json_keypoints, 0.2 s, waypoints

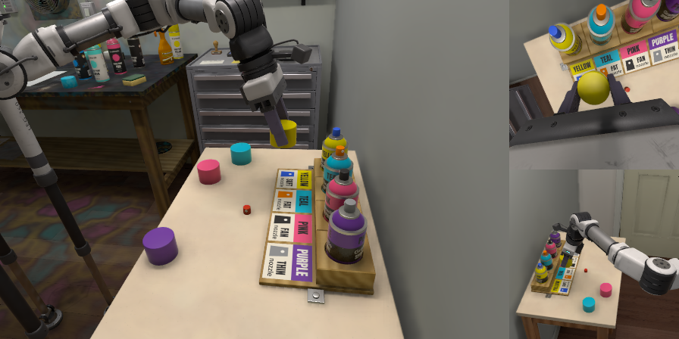R 843 -174 989, 31 -11 -94, -31 -95 1, 48. Camera 766 -722 1248, 3 85 -52, 100 -6 -6
{"arm": {"points": [806.0, -161.6, 1102.2, 853.9, -142.1, 988.7, 833.1, -206.6, 989.1]}}

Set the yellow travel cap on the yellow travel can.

{"arm": {"points": [853.9, -157.6, 1125.9, 901.8, -137.6, 1013.1, 883.8, -199.0, 1012.7]}}
